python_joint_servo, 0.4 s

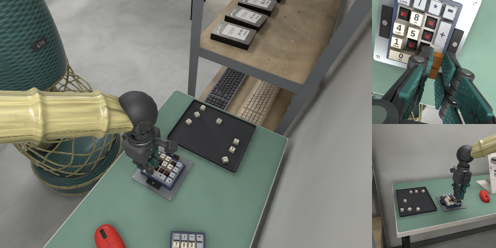R joints 126 38 43 109 112 62 59, 712 -201 70, -1 0 -100, -10 -99 0, 14. Torso joints 542. Camera 905 -425 658, -21 55 -81, 92 40 3
arm.servo_j([2.204, 0.664, 0.743, 1.896, 1.962, 1.076, 1.025])
arm.gripper.move(0.014)
torso.move(0.542)

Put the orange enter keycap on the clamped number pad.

arm.servo_j([2.189, 0.658, 0.733, 1.899, 1.938, 1.053, 1.039])
arm.gripper.move(0.000)
